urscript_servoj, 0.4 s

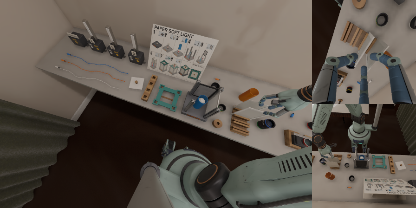R joints 30 20 104 5 49 -34, 400 -239 191, 0 0 -100, 100 1 0, 34, tips 0 -25 146, 22 13 146, -22 13 146. Torso joints 278. Base. Camera 24 231 702, 34 13 -93, 37 -93 0
servoj([0.5322, 0.3506, 1.8219, 0.0882, 0.8541, -0.5990])
rq_move(194)
set_thumb([0.000, -0.025, 0.146])
set_index([0.022, 0.013, 0.146])
set_middle([-0.022, 0.013, 0.146])
set_torso([0.278])
set_base([0.000, 0.000, 0.0000])

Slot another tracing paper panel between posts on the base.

servoj([0.5230, 0.3914, 1.8562, 0.0858, 0.7717, -0.5937])
rq_move(210)
set_thumb([0.000, -0.021, 0.146])
set_index([0.018, 0.011, 0.146])
set_middle([-0.018, 0.011, 0.146])
set_base([0.000, 0.000, 0.0002])
